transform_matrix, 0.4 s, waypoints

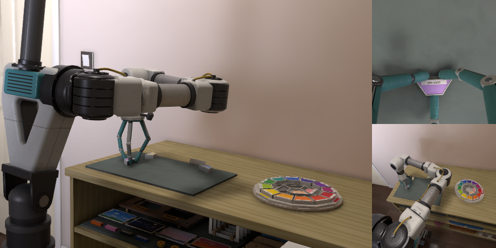R 480 43 27, 0 0 -100, -86 52 0, 28, tips 0 -16 199, 14 7 200, -25 15 199. Base. Camera -776 -1072 494, 80 56 -19, 58 -81 4
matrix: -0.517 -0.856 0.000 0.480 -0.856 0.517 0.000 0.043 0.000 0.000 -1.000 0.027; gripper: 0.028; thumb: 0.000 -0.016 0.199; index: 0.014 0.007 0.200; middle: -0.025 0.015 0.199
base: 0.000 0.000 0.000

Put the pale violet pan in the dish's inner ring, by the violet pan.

matrix: -0.517 -0.856 0.000 0.480 -0.856 0.517 0.000 0.042 -0.001 0.000 -1.000 0.047; gripper: 0.013; thumb: 0.000 -0.014 0.199; index: 0.010 0.009 0.199; middle: -0.020 0.011 0.198
